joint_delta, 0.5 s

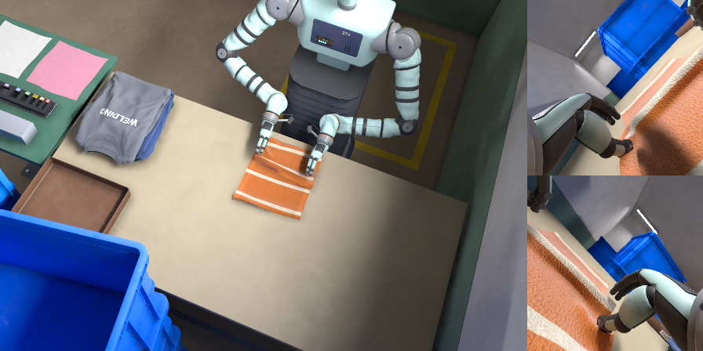R joints 27 41 -69 112 -14 -84 118, 447 -132 843, 57 0 -82, 82 0 57, 37, tips 13 14 104, 18 64 105, 3 64 106. L joints 34 32 -73 106 -9 -91 121, 458 76 844, 57 0 -82, -82 0 -57, 37, tips 13 -14 104, 18 -64 105, 3 -64 105. Torso joints 302. Base. Camera 1490 206 2671, -45 -14 -88, -38 93 5

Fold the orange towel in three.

R499501502506502497497499t500500500i500500500m500500500 L496499505505499494502501t500501500i500500500m500500500
